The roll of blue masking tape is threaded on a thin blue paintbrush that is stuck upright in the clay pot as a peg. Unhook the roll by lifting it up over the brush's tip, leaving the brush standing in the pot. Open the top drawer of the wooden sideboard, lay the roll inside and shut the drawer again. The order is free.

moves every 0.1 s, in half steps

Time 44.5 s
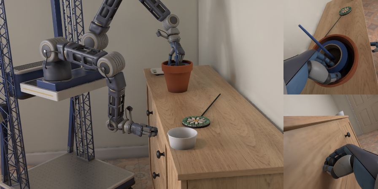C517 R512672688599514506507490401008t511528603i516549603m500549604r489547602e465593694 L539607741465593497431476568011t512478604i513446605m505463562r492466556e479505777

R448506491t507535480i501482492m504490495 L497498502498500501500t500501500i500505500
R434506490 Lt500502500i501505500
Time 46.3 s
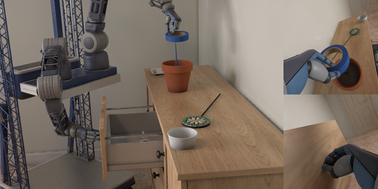C517 R447673684599514506507491401008t513528603i518549603m503549604r490547602e401608659 L538566741479596482425496566004t513474604i514452605m506463554r492465548e456494788

R463504492e451500496 L498478501499500498500
R474504492e467500499 L498490501t502477491r499499499
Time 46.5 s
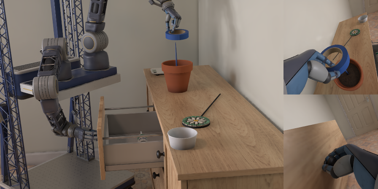C517 R445673684599514506507491401008t513528603i518549603m503549604r490547602e397608659 L538564741480596482425496566005t513474604i514452605m506462553r492465548e455494788

R480504493e479502501
Re491502501
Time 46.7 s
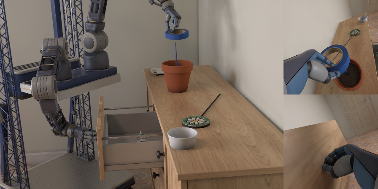C517 R445673684599514506507491401008t513528603i518549603m503549604r490547602e395608659 L538564741480596482425496566005t513474604i514452605m506462552r491464547e455494788

hold
hold
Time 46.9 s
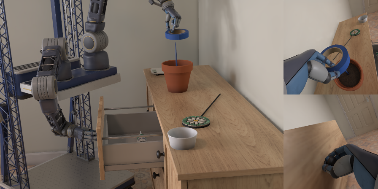C517 R445673684599514506507491401008t513528603i518549603m503549604r490547602e395608659 L538564741480596482425496566005t513474604i514452605m506462552r491464547e455494788

L486496492500502500500
L470496476497506499500
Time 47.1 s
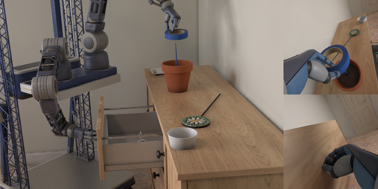C517 R445673684599514506507491401008t513528603i518549603m503549604r490547602e395608659 L536564739479596483426496567005t513474604i514452605m506462552r491464547e455494788

L446498455497512499500
L427500439497518499500
